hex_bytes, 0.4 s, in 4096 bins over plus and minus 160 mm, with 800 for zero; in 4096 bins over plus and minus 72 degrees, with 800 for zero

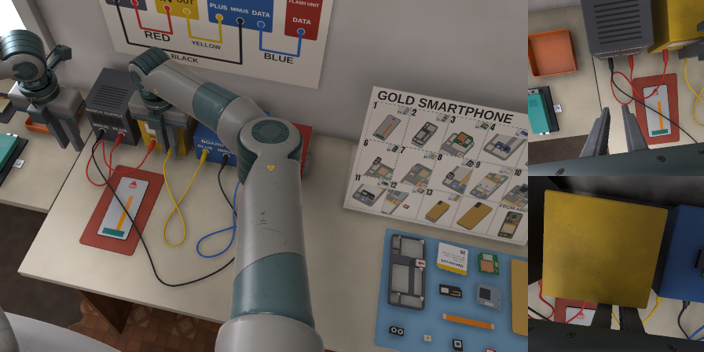R -205 933 662, 0 100 -2, 97 0 -22, 11. L -407 849 614, 0 100 1, 97 0 -22, 23. Base. Camera 985, 2 85 53, 100 -2 0

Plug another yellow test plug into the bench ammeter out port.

7AD7FF7FC800800800FFF8087FF806800800800D2B800800800
